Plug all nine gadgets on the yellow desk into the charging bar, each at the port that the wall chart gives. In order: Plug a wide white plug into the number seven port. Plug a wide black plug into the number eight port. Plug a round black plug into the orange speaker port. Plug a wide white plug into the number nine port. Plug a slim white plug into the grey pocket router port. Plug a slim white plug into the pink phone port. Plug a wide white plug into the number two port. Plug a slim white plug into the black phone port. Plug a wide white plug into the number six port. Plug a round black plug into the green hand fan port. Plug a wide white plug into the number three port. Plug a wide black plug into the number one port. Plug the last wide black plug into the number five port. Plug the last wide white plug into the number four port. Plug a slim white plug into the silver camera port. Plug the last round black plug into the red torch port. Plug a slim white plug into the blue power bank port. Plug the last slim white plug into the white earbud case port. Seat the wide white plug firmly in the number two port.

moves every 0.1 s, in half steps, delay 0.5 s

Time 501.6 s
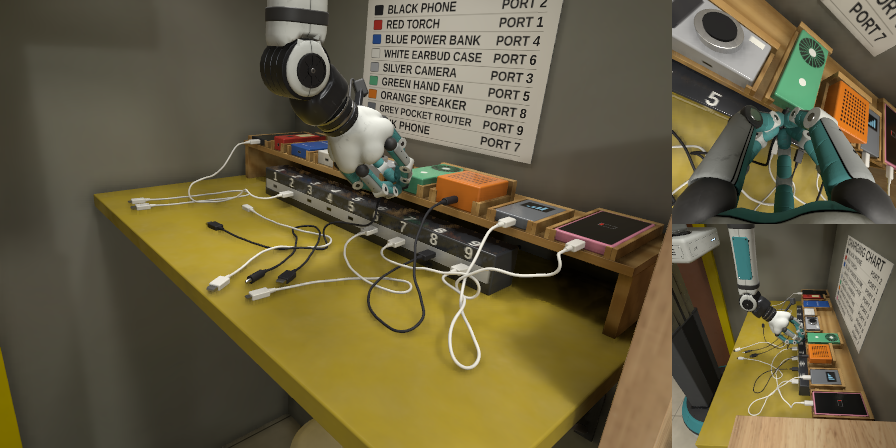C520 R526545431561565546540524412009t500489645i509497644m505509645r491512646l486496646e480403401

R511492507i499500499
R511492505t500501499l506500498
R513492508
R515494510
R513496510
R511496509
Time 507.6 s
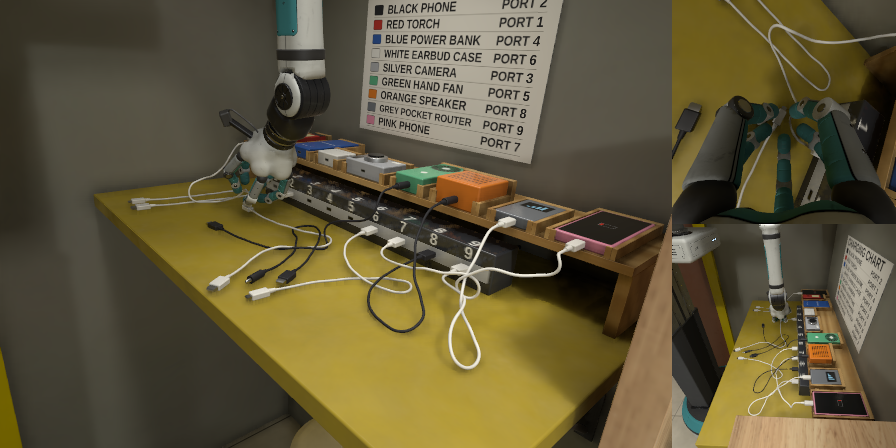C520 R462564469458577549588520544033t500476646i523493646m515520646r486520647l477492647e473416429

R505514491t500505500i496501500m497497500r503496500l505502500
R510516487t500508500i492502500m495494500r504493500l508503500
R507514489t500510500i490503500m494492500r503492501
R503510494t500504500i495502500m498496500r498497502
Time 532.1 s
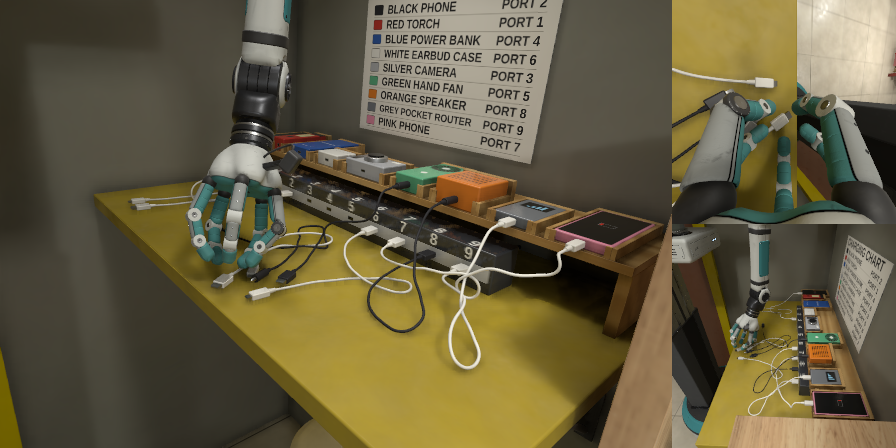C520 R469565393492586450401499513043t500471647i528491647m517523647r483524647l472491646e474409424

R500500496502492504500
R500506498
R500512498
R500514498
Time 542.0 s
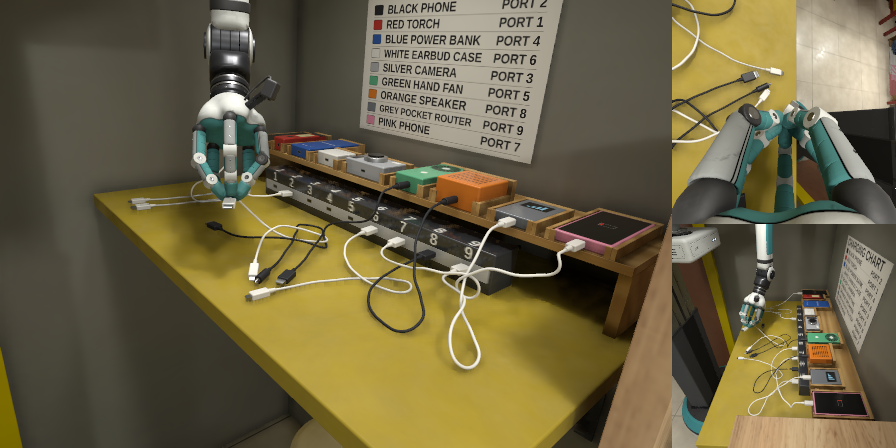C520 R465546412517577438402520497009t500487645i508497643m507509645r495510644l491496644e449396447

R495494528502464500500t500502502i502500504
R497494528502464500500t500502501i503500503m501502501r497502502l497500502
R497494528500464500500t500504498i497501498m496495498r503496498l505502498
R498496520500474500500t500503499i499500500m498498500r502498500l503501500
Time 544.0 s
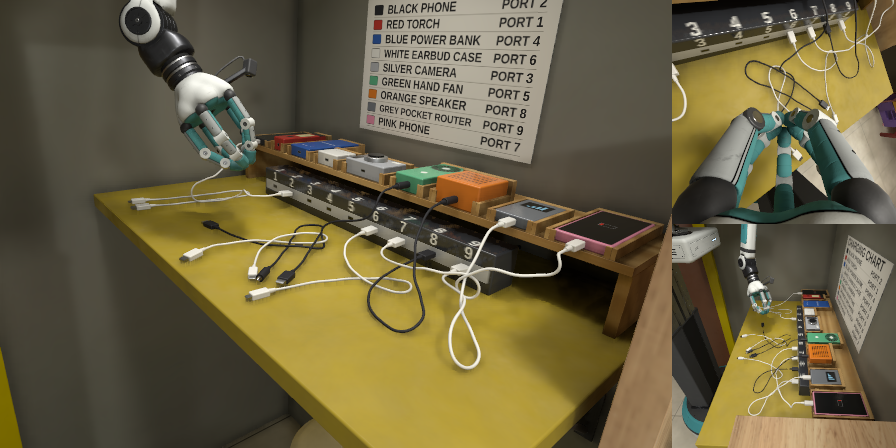C520 R465543439563577486457519412007t500489646i510497646m507510646r493510646l490497646e431394458

R508516519502464500500
R508518519502462500500
R510518521502462500500
R514522520502464498500t500503498i498501498
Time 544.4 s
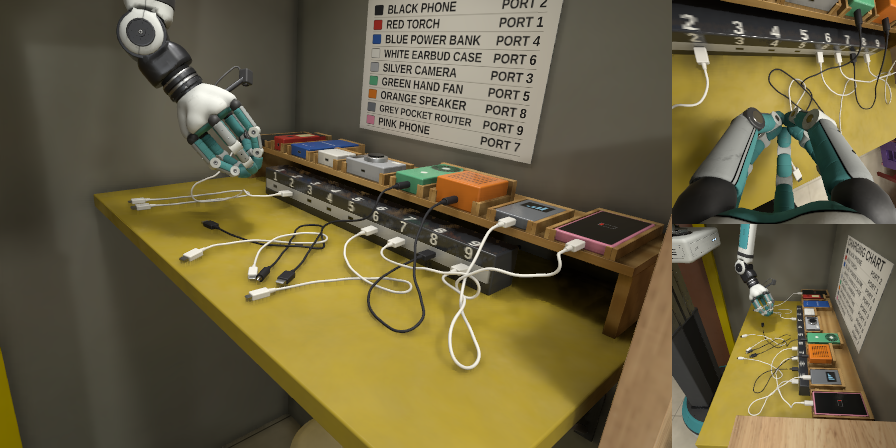C520 R467547445564577505484519403007t500489646i510497646m507510646r493510646l490497646e436399458

R520530520504462496500
R528540521504462496500
R536548522506464497500
R538544522508468497500i497501499
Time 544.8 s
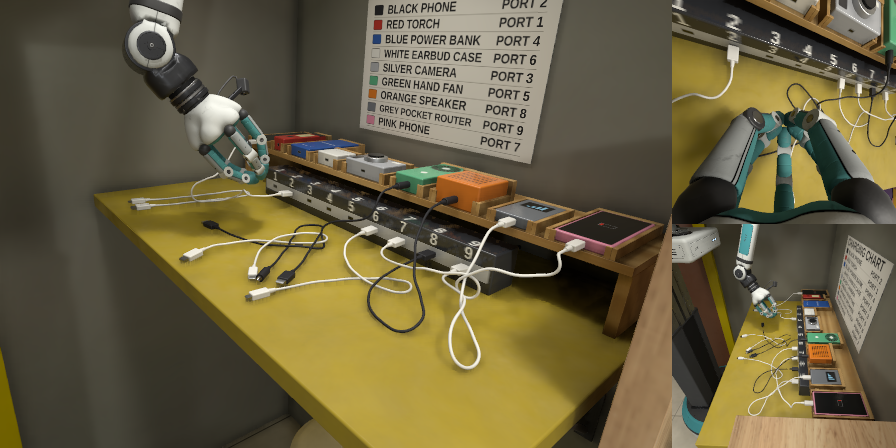C520 R468551450560577523511520403007t500489646i510497646m507510646r493510646l490497646e445405455

R538534522506476497500
R532520520504484498500
R521508514
R511500509
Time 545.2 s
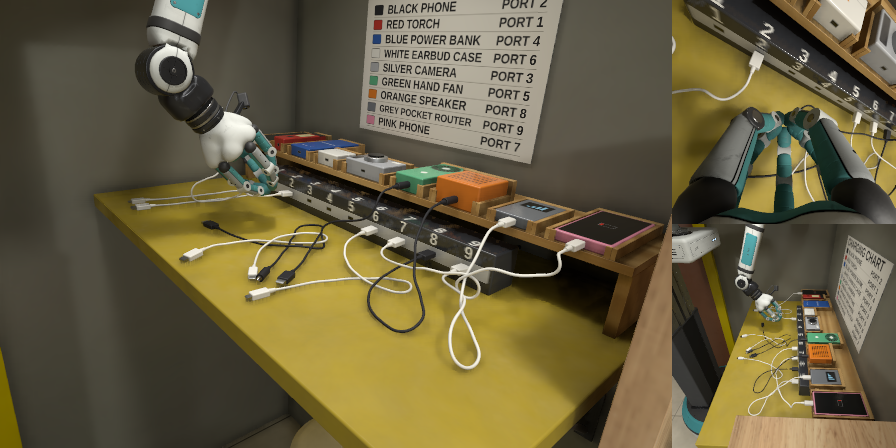C520 R473559457553574540539521410007t500489646i510497645m507510646r493510646l490497646e458415447

hold
hold
hold
R478474477t500502499i499501499r501498499l503501499
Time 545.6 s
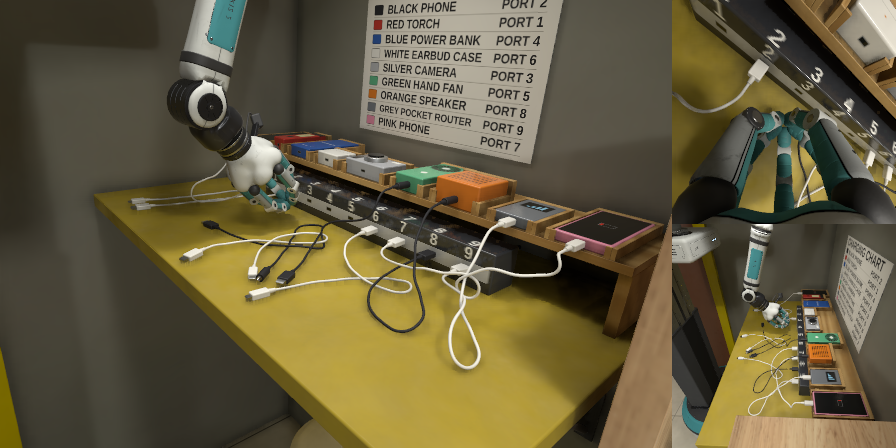C520 R481566462547572551553524418007t500489646i510497645m507510646r493510646l490497646e465421441

R460454461t500498500i503499500m501501500r499501500l498499500
R467464468500506500500t500492500i508498501m504505500r496505500l493498500
R486486482500514500500t500497500i504499501m501501500r498501500l497499500
R491494487500524500500t500496500i505498501m502503501r497503501l496498501
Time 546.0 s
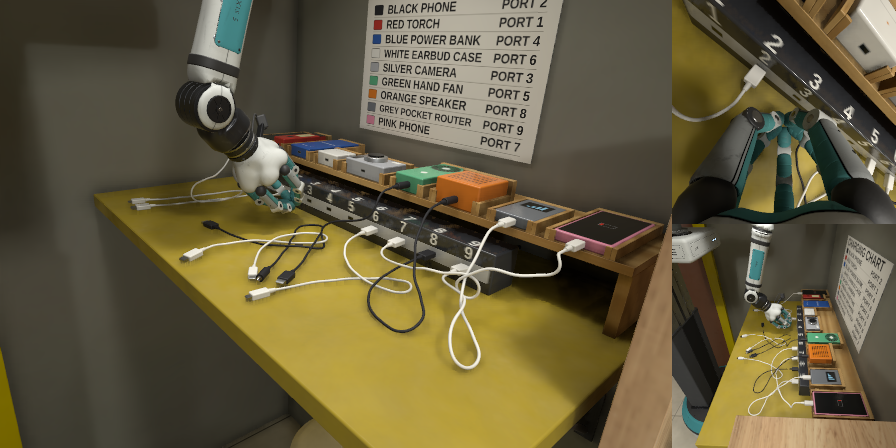C520 R481566463547572551553524418007t500489646i510497645m507510646r493510646l490497646e465420441

R492492485500534500500m502502501r498502501l497499501
R488488483500538500500t500494500i505497500m504505500r497505500l494498500
R486488480500538500500t500498500i502499500m501501500r499502500l498499500
R488488479498538500500t500496500i504499500m502503500r498504500l496499500
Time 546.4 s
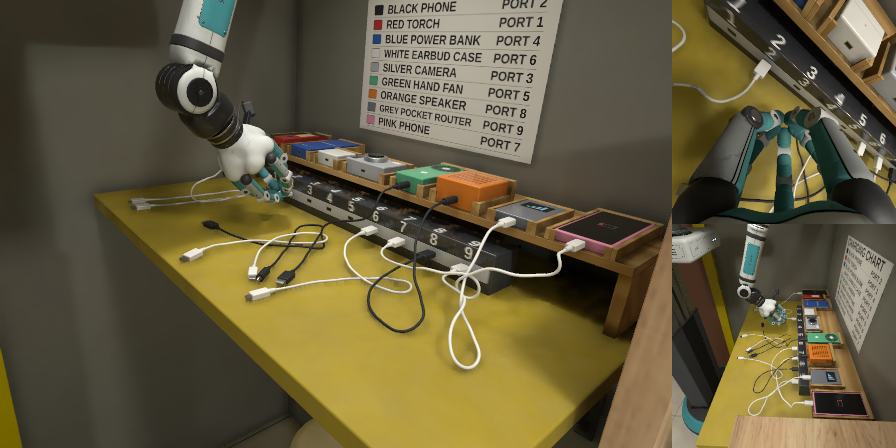C520 R475559457548572550550524417014t500485646i514496646m509512646r492512646l486496646e463415443

R488490479498538500500
R488490481498538500500t500496500i504499500m503504500r497504500l496499500
R490490481498538502500t500498500i502499500m501502500r499502500l498499500
R490490481500540502500t500498500i502499500m502502500r498502500l497499500
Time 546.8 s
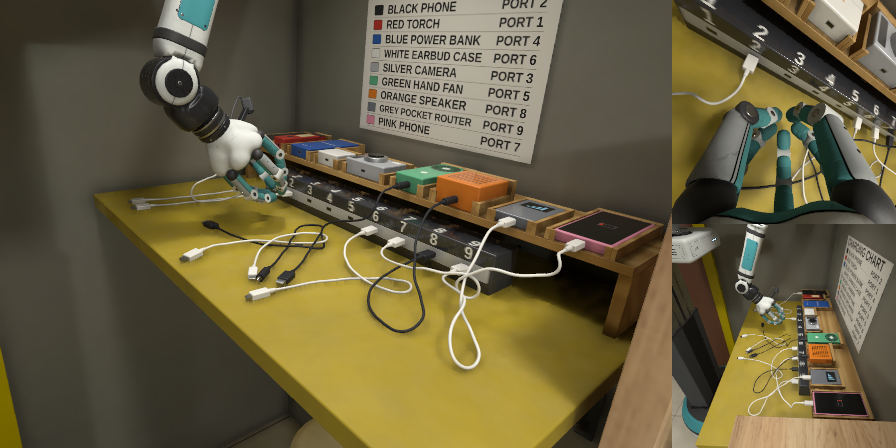C520 R474558454559572536528524407022t500480646i518494646m511515646r489515646l482494646e453414452

R488492479500540500500
R490496481500538500500m501501500
R490498483498538502500
R490498481498538502500
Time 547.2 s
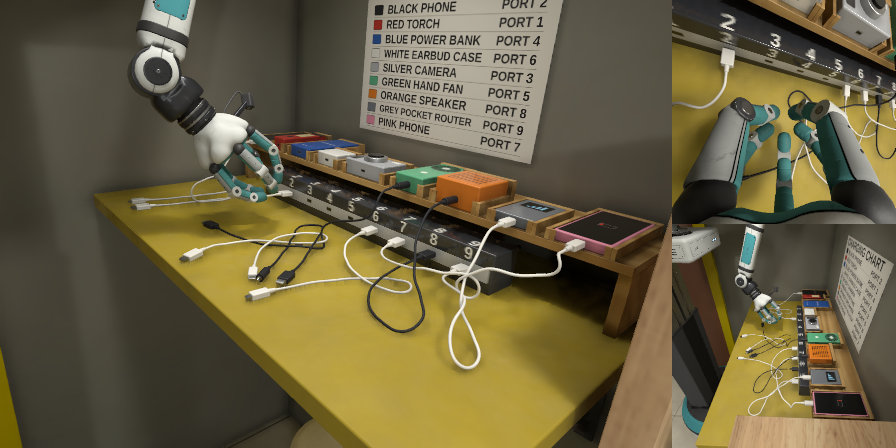C520 R471556449566573518500523403029t500477646i521493646m513518646r487518646l479493646e441410459

R490498479500538502500
R490498481500538500500
R492498481500538500500
R492500481500538502500
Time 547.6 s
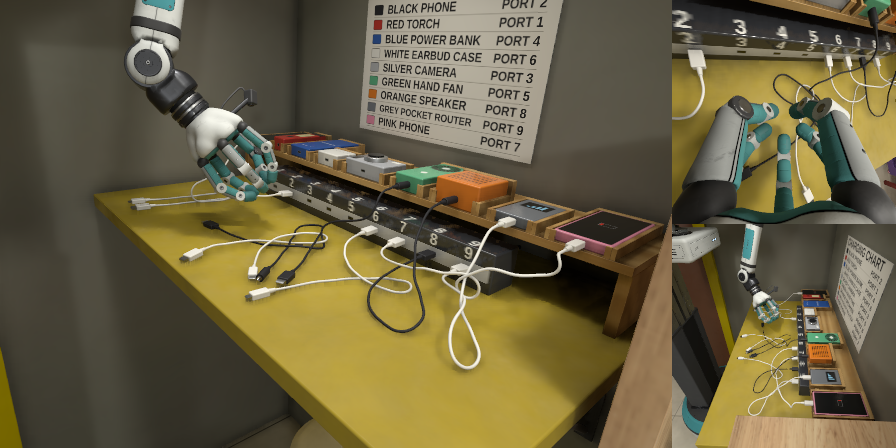C520 R469554445568573498472523407033t500476646i523493646m514519647r486520646l477492647e434408462

R492500479500538502500
R492498479500536502500
R490498479500536502500
R490498479500538500500
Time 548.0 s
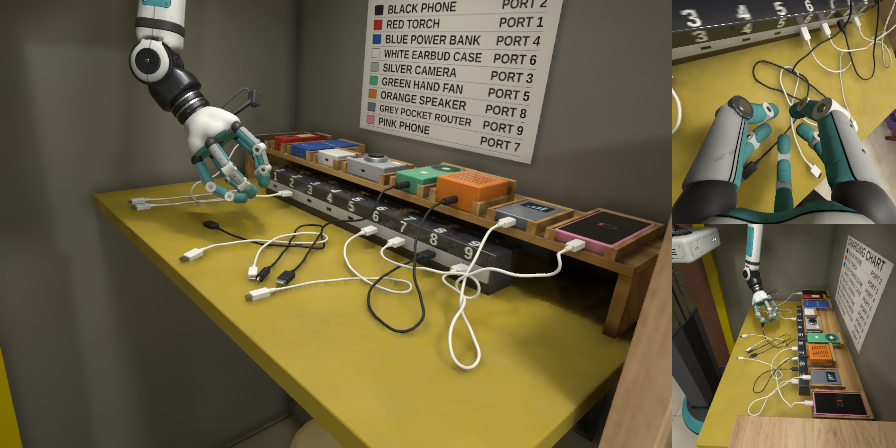C520 R467554441564574478446523419033t500476646i523493646m514520647r485520646l477492647e431407463

R492498479500538500500
R492498479500538502500
R492498479500538502500
R492500479500538502500
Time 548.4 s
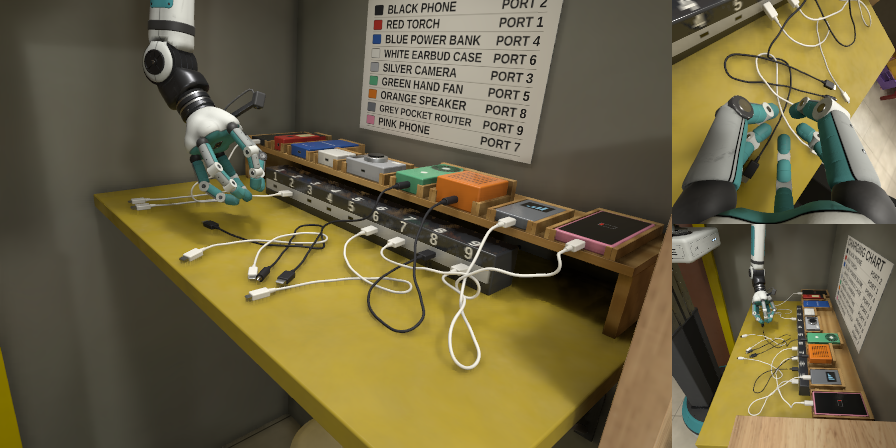C520 R465554436554575461425522438033t500476646i523493646m514520647r485520646l477492647e432406462

R493500477500538502500
R492498479502538500500
R492498479502538500500
R492498479500538502500
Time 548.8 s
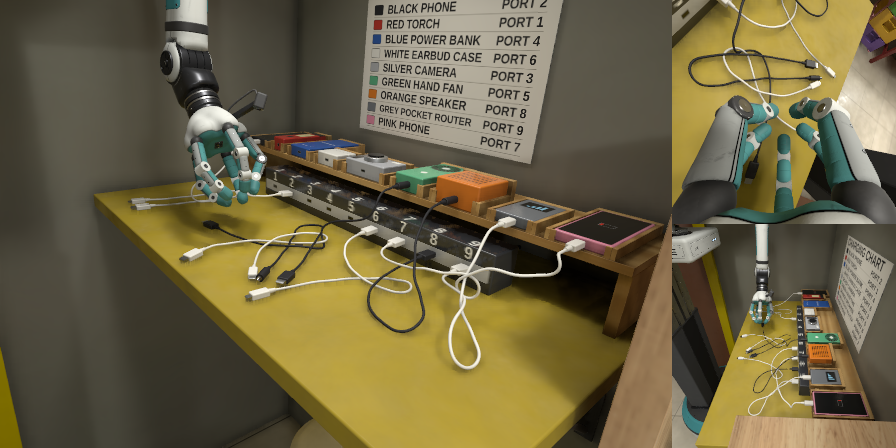C520 R462554432540575447410522462033t500476646i523493646m514520647r485520646l477492647e436406460

R493500477500538502500
R493504477500536500500
R493510477502536500500
R493514477502538500500
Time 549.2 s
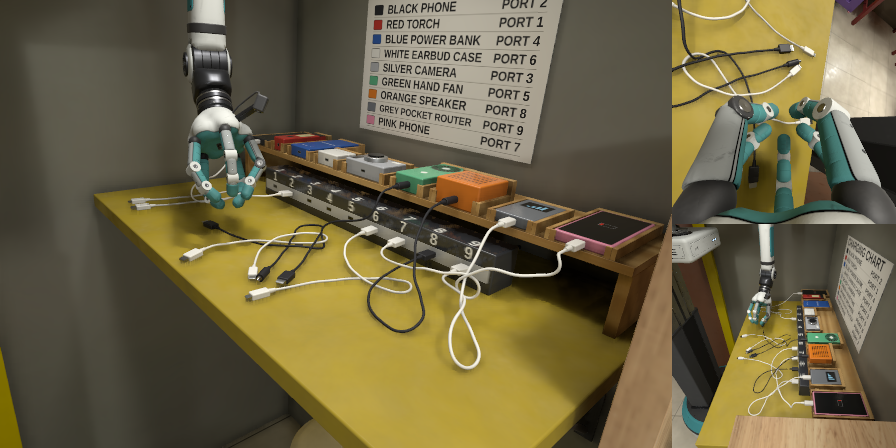C520 R460554427523576439403521490033t500476646i523493646m514520647r485520646l477492647e442406457

R493516477500538500500
R493518477500538500500
R493518477502538500500
R492518479502536500500
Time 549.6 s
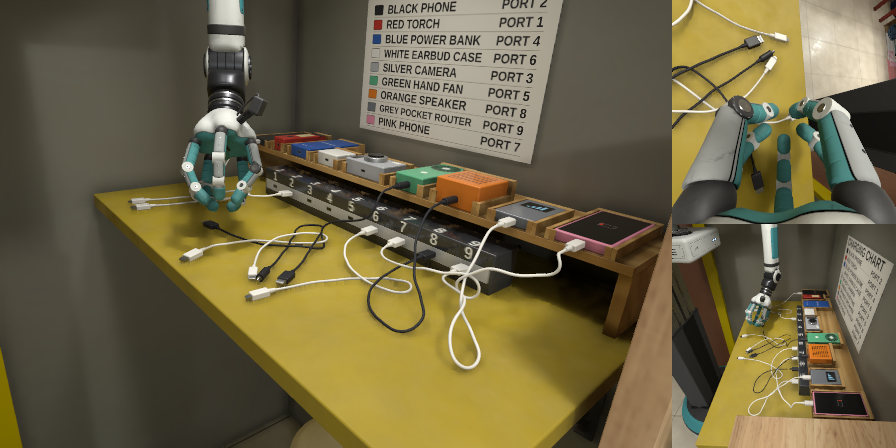C520 R458555423504576435404521518033t500476646i523493646m514520647r485520646l477492647e449407453

R492518479502534500500
R494512481502526500500
R497508488502518500500
R497504494
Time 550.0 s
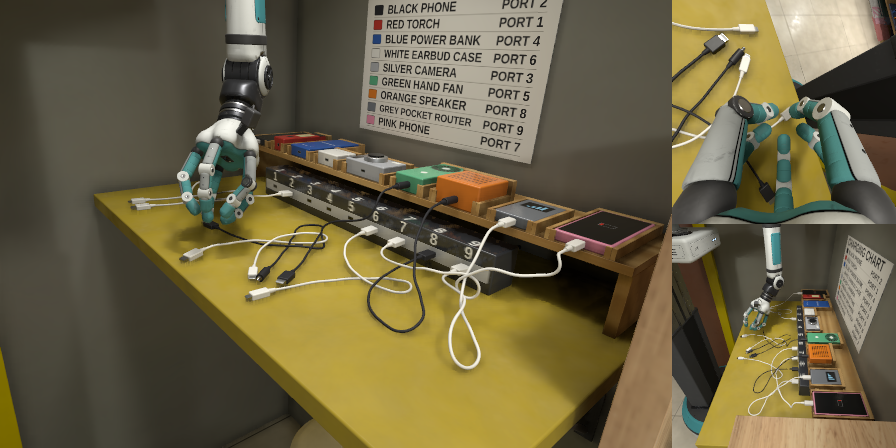C520 R456559418485576437413521545033t500476646i523493646m514520647r485520646l477492647e457411447

R498500496500502500500
hold
hold
R496506496
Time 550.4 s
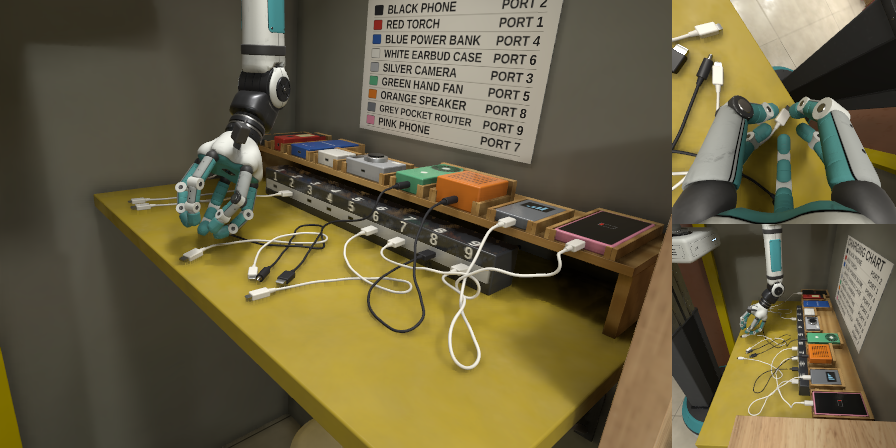C520 R454563415471577443425520564033t500476646i523493646m514520647r485520646l477492647e463414442

R493514493500498500500
R491520491
R493524491500498500500
R495520493
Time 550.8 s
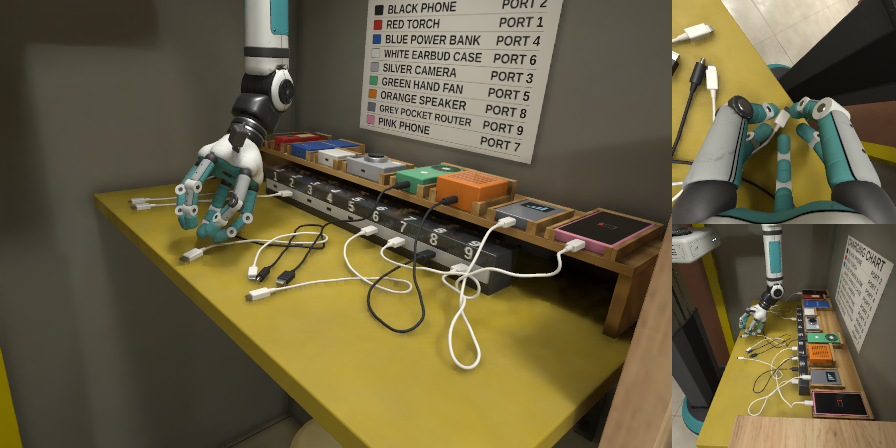C520 R454563415470577443427520566033t500476646i523493646m514520647r485520646l477492647e463414442

R498512498t500501500i499500500m499499500r501499500l502501500
R503514506t500504500i496501500m497496500r503496500l505502500
R507516511t500508500i492502500m495493500r504494500l508503500
R505514509t500510500i490503500m494492500r503492501l507504501
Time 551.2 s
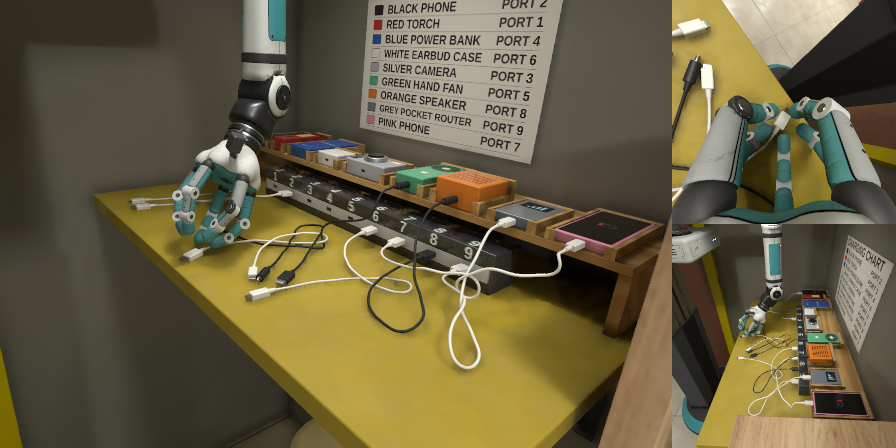C520 R452567413470577443426520565033t500476646i523493646m514520647r485520646l477492647e464418443

R502510502t500502499i496501498m497497498r498498500l500503500
R500508498t500505498i492503496m495493496r500495499l503504498
Rt500506497i491503495m493491494r501494497l505505497
R498506498m493492496r500494499
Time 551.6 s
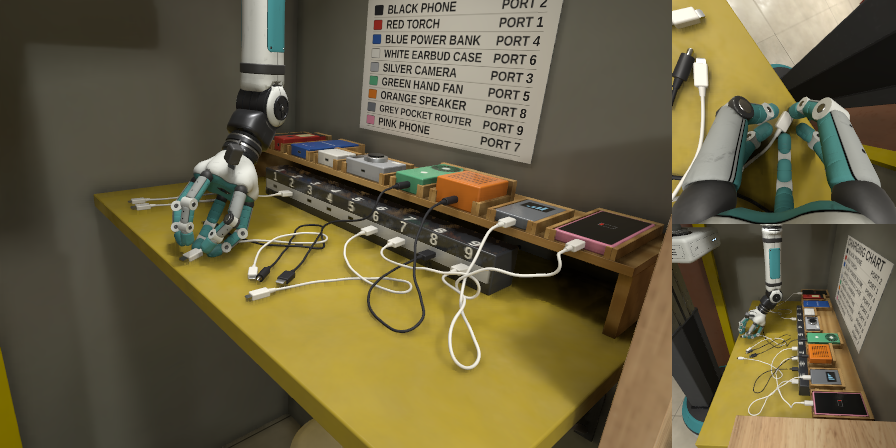C520 R453570414471576443426520564026t500478646i521493646m513518647r491517645l483492645e464421443

hold
hold
Rt500506497
hold
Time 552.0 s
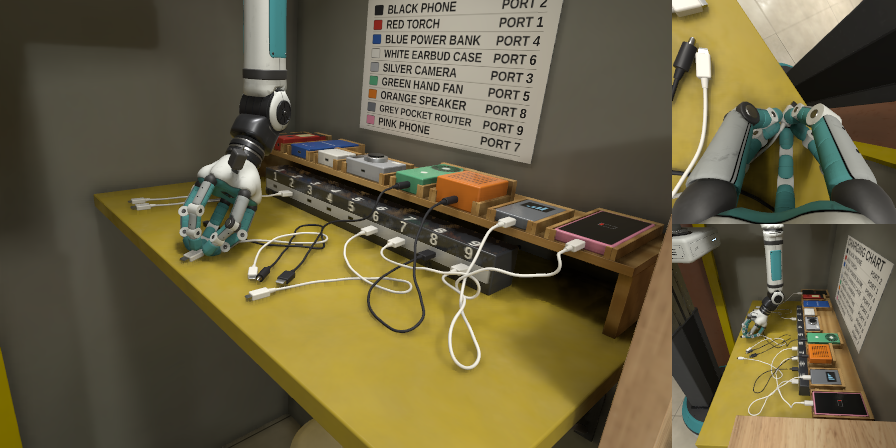C520 R453572415471577443426520564013t500484645i512496644m510512646r496511643l491493643e463423444

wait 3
R498502496
R498496496
R498490496i498501499
R500484498t500505498i500501500m495495496r500496498l503505498
R500482498t500503499i501500501m496496497r499497499l502504499
R500482498
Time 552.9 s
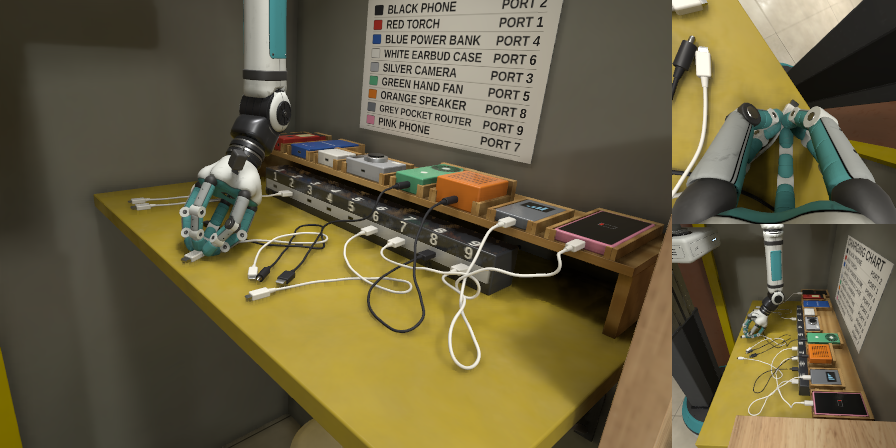C520 R453572415471577443426520564011t500485646i508497643m510511646r496510644l491493644e463422444

R498480496
R496480496t500504498i499501500m496495497r501495498l504504498
R498488496t500505497i498501499m495495496r502494497l505504497
R500496498t500506497i497502498m495494496r502493497l506504496
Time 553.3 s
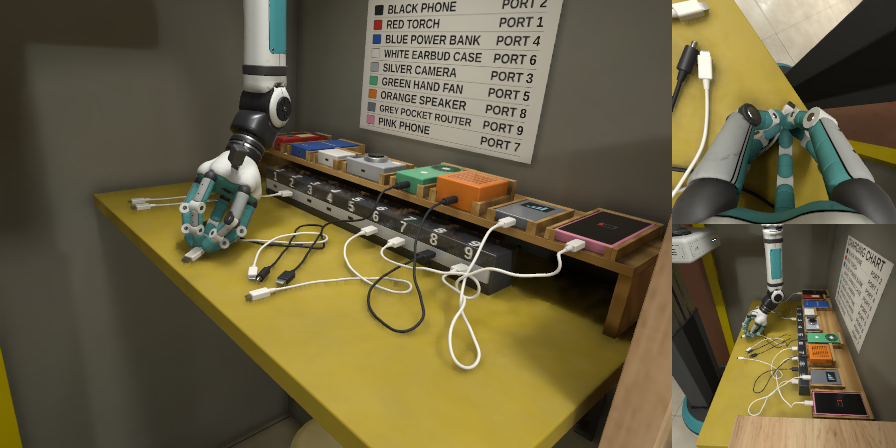C520 R453569415471577443426520564010t500486646i508497643m508510646r495511645l490494645e463420443

Rm495494496
hold
Ri498501499
hold
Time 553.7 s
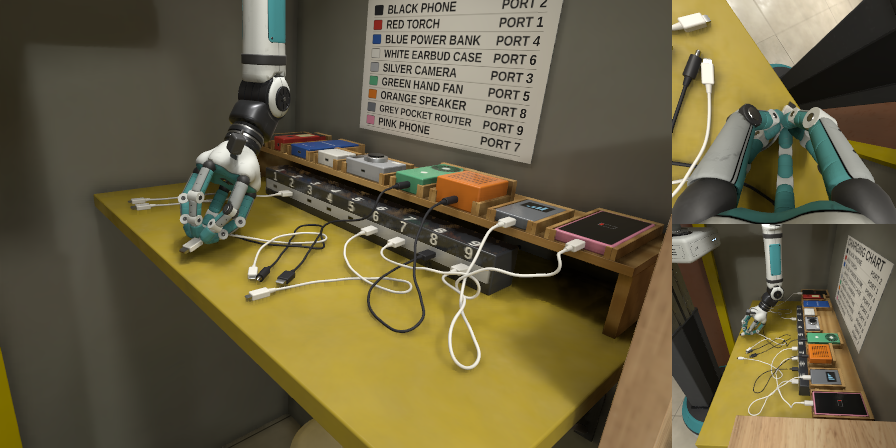C520 R453566415471577443426520564010t500486646i508497643m508510645r495511645l490495645e463416443

R500498496500498500500t500503498i501500500m497496497r500496498l503503498
R507488491500494500500
R514478485500488500500i500501500r501495498l504503498
R520468480500478500500t500504498i498501499m496495497r502494497l505504497
R527462479500470500500t500505498m495495497r502493497l506504497
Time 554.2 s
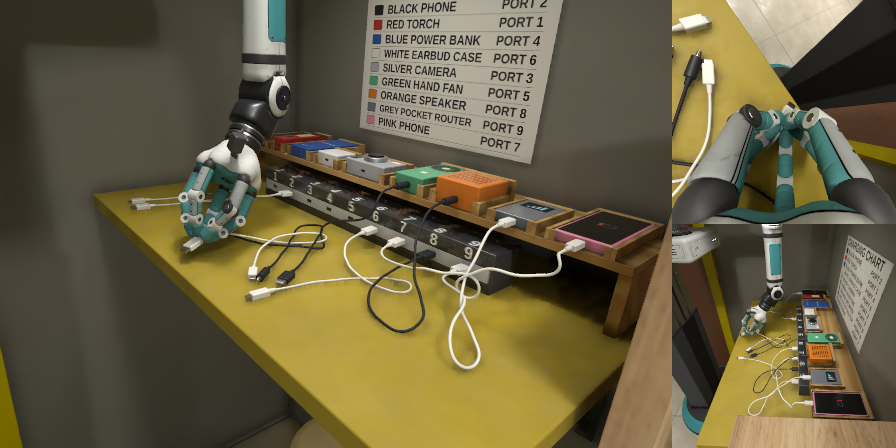C520 R453566415471577443426520564009t500487646i507497643m508509645r495511645l490495645e463416443

R524472487500466500500i497502498m495494496l506504496
R519486496500464500500i498502499
R516494502500464500500t500505497i497502499m495494496
R514498502500464500500
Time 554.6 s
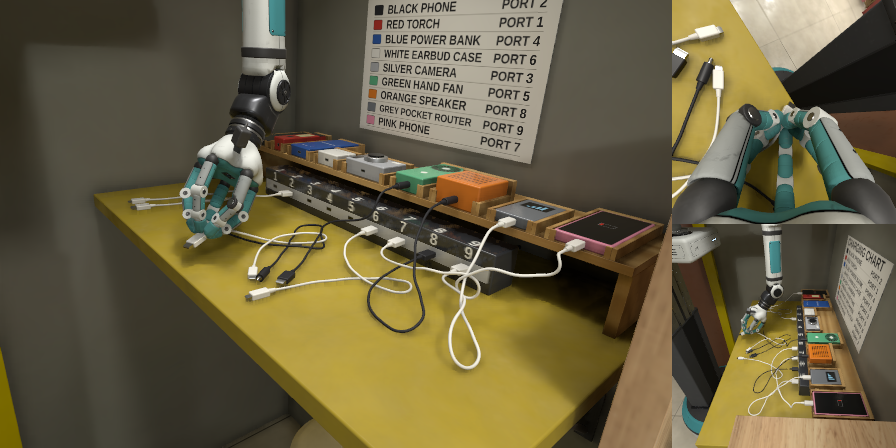C520 R456561413477577440420520557010t500486646i508497643m508509645r495511645l490495645e462412442

R514500504500462500500t500503498i500501500m496496498r501495498l503503498
R512500503500464500500l504503498
R512500503500464500500t500504498i499501499m496495497r502494497l505504497
R514500502500464500500t500505498i498501499m495494496r502493497l506504497
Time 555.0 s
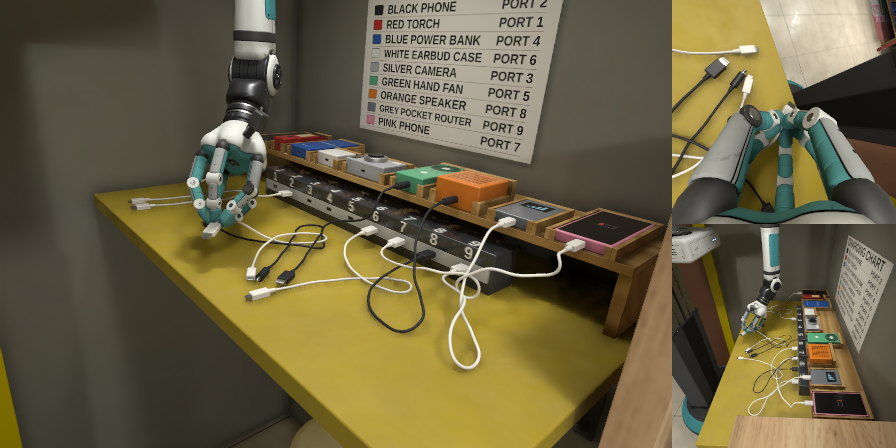C520 R461558411493577436408519534009t500487646i507497643m508509645r495511645l490495645e459408444

R514500502500464498500t500506497i497502498m495494495r503493496l507504496
R514500502500464498500
R514500504500464500500r503493496
R514500502502464500500m495494496
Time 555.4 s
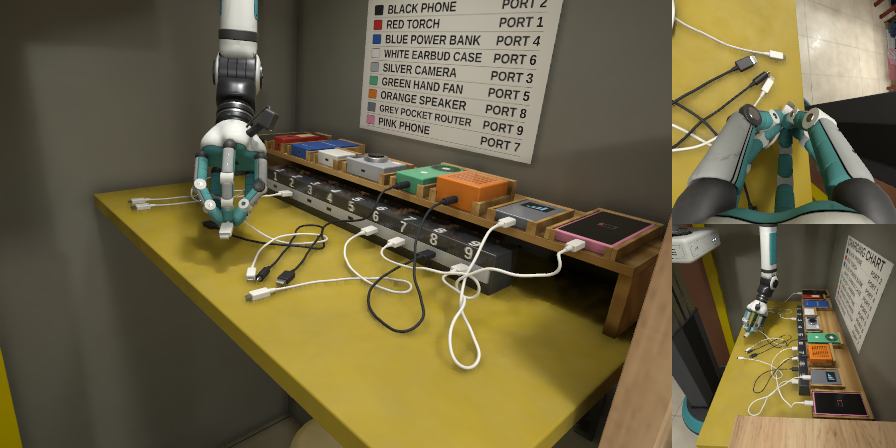C520 R465558413511577437402519507010t500486646i507497643m508509646r495511645l490495645e455408448

R514500502502464500500
R512500501500464500500
R514500502500464498500
R514500502500464498500
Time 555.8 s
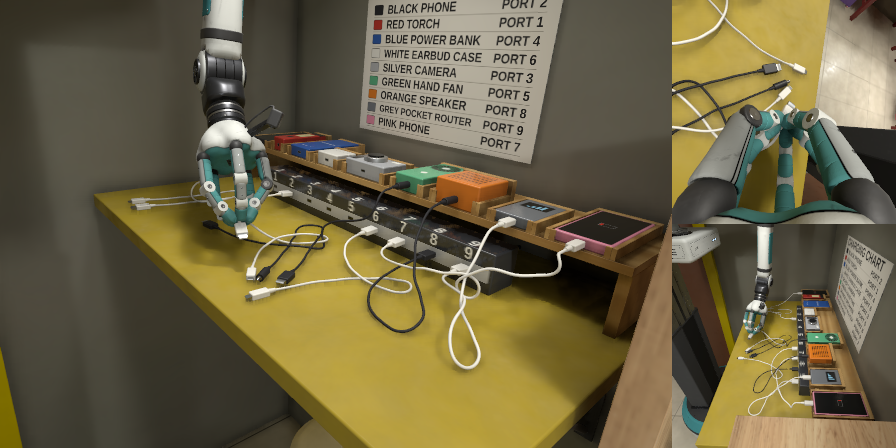C520 R468558414528576442404519480009t500487646i507497643m507509645r495511645l490495645e452408451

R514500502500464500500
R514500502502464500500
R509498505502464500500
R503498508500464500500
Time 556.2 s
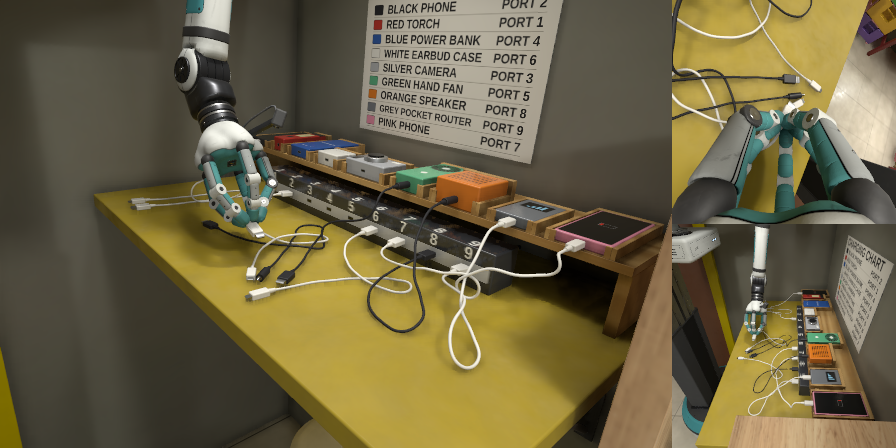C520 R472558415542577452413519454009t500487646i507497643m507509646r495511645l490495645e451409452

R499500512500464500500
R496500516502464500500
R494500515502464500500
R494500515502464498500
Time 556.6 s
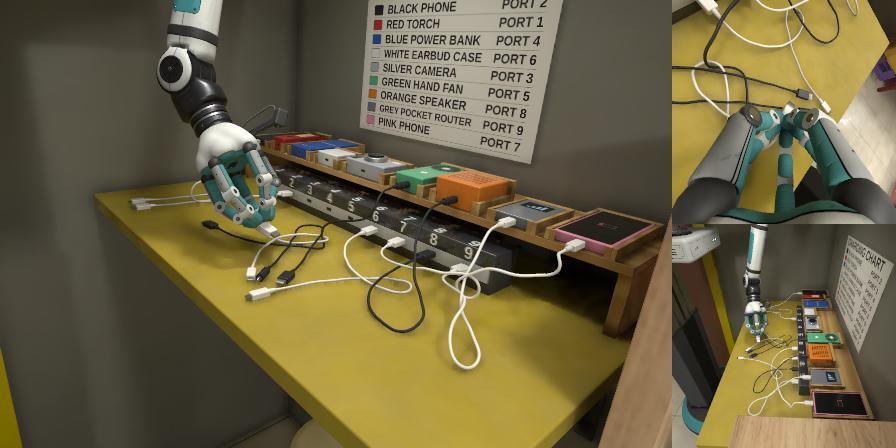C520 R475558417554577465429519432009t500487646i507497643m507509646r495511645l490495645e452410451

R494498515500464498500
R494498517500464500500
R494500515502464500500
R494500515502464500500
